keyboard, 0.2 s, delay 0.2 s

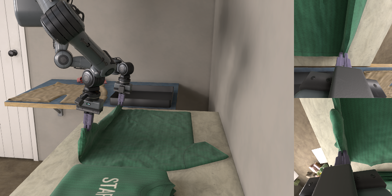R -238 440 1112, -16 99 3, 97 17 -15, 3. L -150 497 1621, -17 99 2, -97 -17 16, 3. Base. Camera 546, 0 27 96, 100 0 0

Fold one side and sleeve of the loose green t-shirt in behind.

R> d20 r5 s2 i1 j2 x1 L> d8 r3 s1 j2 x2
